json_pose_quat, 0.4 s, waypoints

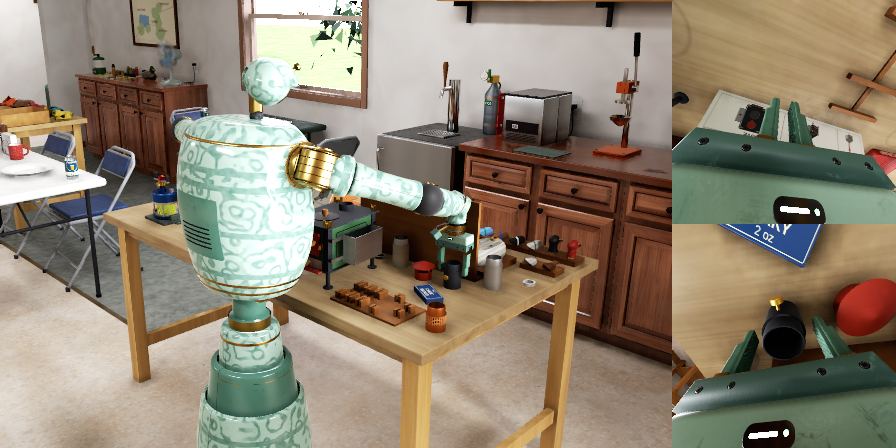R 568 -311 59, -1 0 -100, -8 100 0, 76. L 375 359 140, 0 0 -100, -8 100 0, 14. Base. Camera -1141 -1494 872, 67 67 -31, 71 -71 0
{"right": {"position": [0.568, -0.311, 0.059], "rotation": [0.003, 0.041, -0.999, 0.002], "gripper": 0.076}, "left": {"position": [0.375, 0.359, 0.140], "rotation": [0.001, 0.041, -0.999, -0.002], "gripper": 0.014}, "base": [0.000, 0.000, 0.000]}

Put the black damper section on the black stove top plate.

{"right": {"position": [0.568, -0.312, 0.045], "rotation": [0.001, 0.041, -0.999, 0.002]}}
